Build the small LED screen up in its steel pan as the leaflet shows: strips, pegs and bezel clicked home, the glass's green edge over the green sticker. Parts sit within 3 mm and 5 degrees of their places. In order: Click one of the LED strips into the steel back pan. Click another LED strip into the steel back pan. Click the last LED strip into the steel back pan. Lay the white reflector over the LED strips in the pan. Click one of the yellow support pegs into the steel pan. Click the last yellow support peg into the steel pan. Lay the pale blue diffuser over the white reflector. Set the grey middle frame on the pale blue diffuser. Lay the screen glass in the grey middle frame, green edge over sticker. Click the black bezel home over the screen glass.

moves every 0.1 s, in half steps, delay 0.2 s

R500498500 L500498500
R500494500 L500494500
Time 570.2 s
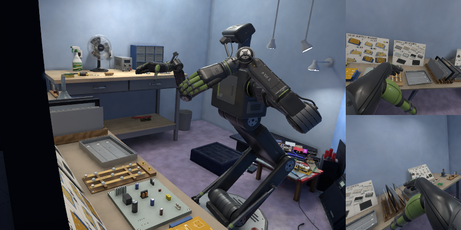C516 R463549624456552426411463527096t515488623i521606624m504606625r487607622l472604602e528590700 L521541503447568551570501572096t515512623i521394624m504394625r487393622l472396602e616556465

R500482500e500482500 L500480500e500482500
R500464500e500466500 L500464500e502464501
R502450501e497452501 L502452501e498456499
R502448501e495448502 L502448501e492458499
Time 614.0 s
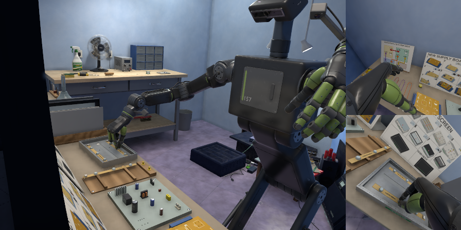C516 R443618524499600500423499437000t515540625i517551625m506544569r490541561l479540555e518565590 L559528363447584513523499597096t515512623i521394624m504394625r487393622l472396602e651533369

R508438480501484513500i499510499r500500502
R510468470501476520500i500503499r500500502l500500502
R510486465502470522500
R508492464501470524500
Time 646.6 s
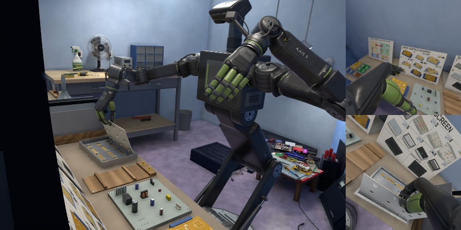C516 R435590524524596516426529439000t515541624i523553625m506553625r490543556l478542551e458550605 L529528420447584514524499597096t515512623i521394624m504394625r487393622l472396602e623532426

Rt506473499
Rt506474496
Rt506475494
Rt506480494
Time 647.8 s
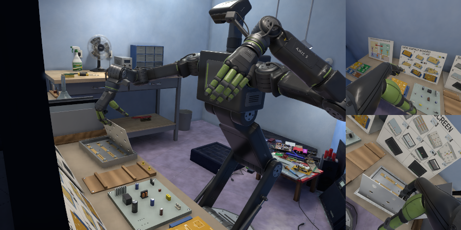C516 R435590524524596516426529439066t541472614i523554625m506554625r490543556l478542551e458550605 L529528420447584514524499597096t515512623i521394624m504394625r487393622l472396602e623532426

R473516481502500501500t507499497
R473520481t508500497
R473524481498500504500t507500498
R475528481497500503500t508501497
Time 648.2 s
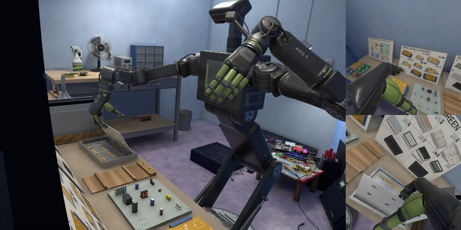C516 R431592520526594521427533440068t550471611i523554625m506554625r490543556l478542551e457551597 L529528420447584514524499597096t515512623i521394624m504394625r487393622l472396602e622532426

R479530483497500503500t509500496
R480532485t508498494
R482534486498500504500t506499496
R483536489t507499496
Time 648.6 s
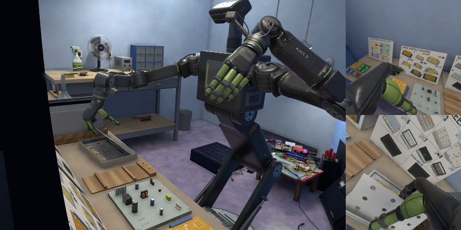C516 R424599515524595520427531440065t561473608i523554625m506554625r490543556l478542551e457553592 L529528420447584514524499597096t515512623i521394624m504394625r487393622l472396602e623532426

R485538490497500503500t504500498
R489536491t506500496
R492532493t509500493
R493526495498500504500t509501494
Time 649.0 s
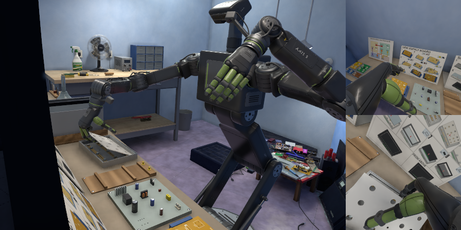C516 R420607512523596519426530439064t570475604i523554625m506554625r490543556l478542551e458556588 L529528420447584514524499597096t515512623i521394624m504394625r487393622l472396602e623532426

R494520498t507501496
R498510499492500510500t506501496
R497500501487500516500t508501494
R499496502484500517500t508499491
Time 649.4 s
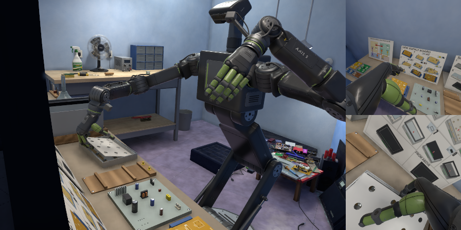C516 R419613510521596518426528439063t580476598i523554625m506554625r490543556l478542551e459558586 L529528420447584514524499597096t515512623i521394624m504394625r487393622l472396602e623532426

R498496499484500517500t509500491
R496500498488500514500t507499492e504504523
R493498495491500511500t505500494
R491498494495500507500t506499491
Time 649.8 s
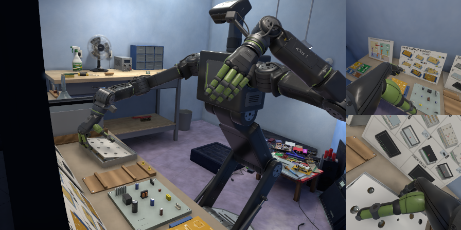C516 R418614510509599508424512437059t590480591i523554625m506554625r490543556l478542551e460561593 L529528420447584514524499597096t515512623i521394624m504394625r487393622l472396602e623532426

R490498494t506499490
R493490495t505501494
R496482498t504501496
Rt503501496
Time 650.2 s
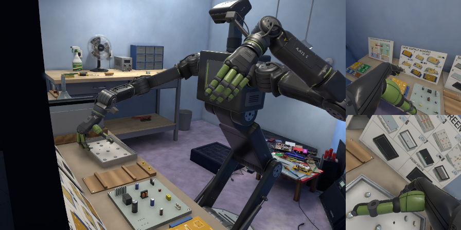C516 R415614508504600504423505436057t598482582i523554625m506554625r490543556l478542551e461561593 L529528420447584514524499597096t515512623i521394624m504394625r487393622l472396602e623532426

Rt506502492
R501496503t505500491
Rt504500493
R501494503t493496508i501509501m501509501r500497510l500497508
